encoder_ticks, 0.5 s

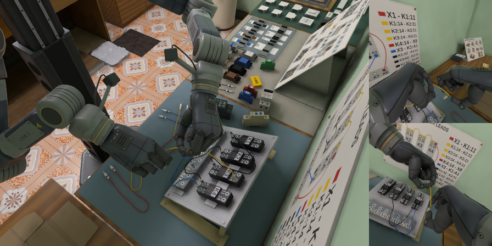R joints 53 38 -67 117 24 -72 38, 523 -138 222, 29 27 -92, 95 -1 30, 10, tips 17 29 107, 18 64 108, 7 44 74, -10 40 66, -21 39 59. L joints 19 66 -68 75 83 -44 21, 565 -112 258, -19 -64 -74, -85 49 -21, 0, tips 18 -39 107, 19 -50 108, 6 -45 64, -10 -43 57, -22 -41 52. Torso joints 613. Base. Camera 746 -315 734, -37 46 -80, 82 58 -5
2647,2485,1285,3383,2319,1229,2484,10,17,29,107,18,64,108,7,44,74,-10,40,66,-21,39,59,2260,2803,1271,2901,2994,1547,2287,0,18,-39,107,19,-50,108,6,-45,64,-10,-43,57,-22,-41,52,613,0,0,2048

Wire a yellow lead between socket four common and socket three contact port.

2647,2480,1282,3378,2314,1236,2482,10,17,29,107,18,64,107,6,44,74,-10,40,66,-21,39,59,2260,2803,1271,2901,2994,1547,2287,0,17,-44,105,20,-45,105,6,-45,64,-11,-43,57,-21,-41,52,613,0,0,2048
